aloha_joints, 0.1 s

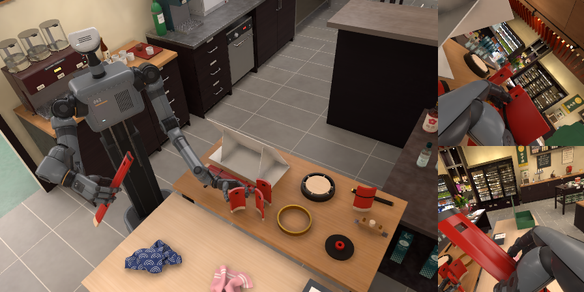R joints 39 21 14 106 54 -97 41, 628 -203 465, -1 74 -67, 100 0 -1, 23, tips 21 16 126, 26 70 127, 6 39 103, -15 69 123. L joints 15 1 -1 65 68 25 27, 716 258 118, 95 -32 3, -32 -95 3, 75, tips 16 0 124, 28 -93 125, 6 -91 125, -14 -43 56. Torso joints 823. Base. Camera 1557 -249 1361, -64 35 -68, 57 82 -12
[0.270, 0.011, -0.010, 1.136, 1.194, 0.441, 0.478, 0.78, 0.016, 0.000, 0.124, 0.028, -0.093, 0.125, 0.006, -0.091, 0.125, -0.014, -0.043, 0.056, 0.674, 0.372, 0.252, 1.859, 0.949, -1.690, 0.715, 0.24, 0.021, 0.016, 0.126, 0.026, 0.070, 0.127, 0.006, 0.039, 0.103, -0.015, 0.069, 0.123, 0.823, 0.000, 0.000, 0.000]

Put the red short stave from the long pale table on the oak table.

[0.279, 0.024, -0.030, 1.106, 1.188, 0.462, 0.510, 0.63, 0.017, -0.009, 0.125, 0.028, -0.087, 0.125, 0.006, -0.090, 0.125, -0.013, -0.043, 0.056, 0.674, 0.373, 0.253, 1.859, 0.949, -1.691, 0.716, 0.08, 0.020, 0.031, 0.124, 0.025, 0.061, 0.126, 0.006, 0.042, 0.105, -0.014, 0.063, 0.122, 0.823, 0.000, 0.000, 0.000]
